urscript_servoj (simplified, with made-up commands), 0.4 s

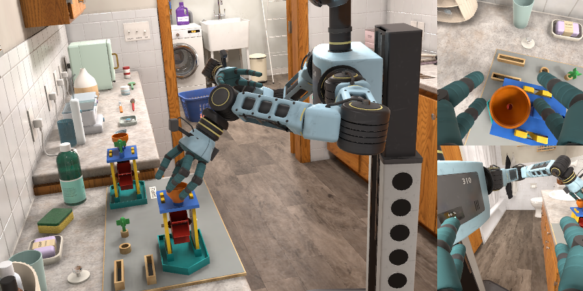R joints 31 36 -12 108 137 -95 40, 348 -107 307, -48 88 -7, 88 47 -7, 112, tips 19 -66 131, 19 66 131, -19 66 131, -19 -66 131. L joints 88 94 -82 126 -124 75 -25, 484 446 210, 60 33 -73, 49 -87 1, 61, tips 19 39 131, 19 -38 131, -19 -38 131, -19 38 131. Torso joints 646. Camera 259 1440 644, 11 -94 -33, -99 -9 -8
right: servoj([0.5376, 0.6236, -0.2155, 1.8832, 2.3826, -1.6586, 0.6938])
right: rq_move(0)
right: set_thumb([0.019, -0.066, 0.131])
right: set_index([0.019, 0.066, 0.131])
right: set_middle([-0.019, 0.066, 0.131])
right: set_ring([-0.019, -0.066, 0.131])
left: servoj([1.5441, 1.6402, -1.4343, 2.2026, -2.1728, 1.3013, -0.4284])
left: rq_move(116)
left: set_thumb([0.019, 0.039, 0.131])
left: set_index([0.019, -0.038, 0.131])
left: set_middle([-0.019, -0.038, 0.131])
left: set_ring([-0.019, 0.038, 0.131])
set_torso([0.646])

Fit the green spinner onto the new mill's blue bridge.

right: servoj([0.5368, 0.6241, -0.2149, 1.8842, 2.3829, -1.6585, 0.6937])
left: servoj([1.5669, 1.6536, -1.4033, 2.2353, -2.1369, 1.3447, -0.4397])
left: rq_move(114)
left: set_index([0.019, -0.039, 0.131])
left: set_middle([-0.019, -0.039, 0.131])
left: set_ring([-0.019, 0.039, 0.131])
